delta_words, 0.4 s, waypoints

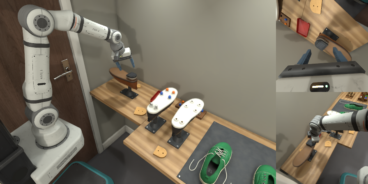R -76 521 952, 27 94 23, -96 26 4, 76. Camera 778, -1 60 80, 100 1 0

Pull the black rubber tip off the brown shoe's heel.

R right 18 down 26 away 16 tipaway 7 cw 24 tipleft 8
